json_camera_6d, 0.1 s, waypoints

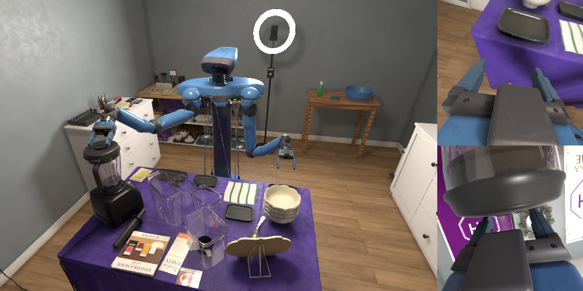R -570 -9 1163, -1 80 -60, 100 -1 -3, 74. L 458 147 1652, -12 85 -51, -99 -5 14, 94. Base. Camera 1017, -2 -87 -50
{"right": {"position": [-0.570, -0.009, 1.163], "rotation": [0.033, 0.603, 0.797, 0.999, -0.009, -0.035], "gripper": 0.074}, "left": {"position": [0.458, 0.147, 1.652], "rotation": [-0.090, -0.519, -0.850, -0.989, -0.053, 0.137], "gripper": 0.094}, "base": [0.000, 0.000, 0.000]}

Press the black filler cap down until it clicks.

{"right": {"position": [-0.570, -0.034, 1.161], "rotation": [0.032, 0.604, 0.796, 0.999, -0.007, -0.034], "gripper": 0.018}, "left": {"position": [0.458, 0.146, 1.652], "rotation": [-0.090, -0.520, -0.850, -0.989, -0.053, 0.137], "gripper": 0.094}, "base": [0.000, 0.000, 0.000]}
